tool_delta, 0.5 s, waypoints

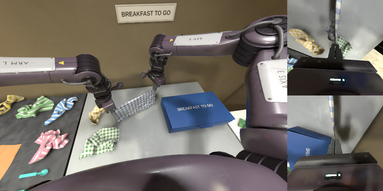R 73 470 423, 0 100 -1, -54 0 84, 2. L -175 468 260, 1 100 0, 55 0 -84, 2. Base. Head -8 52. Camera 666, 0 79 61, 100 0 0

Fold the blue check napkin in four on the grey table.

R500500500500500501498 L500500500500500502498 B500500500
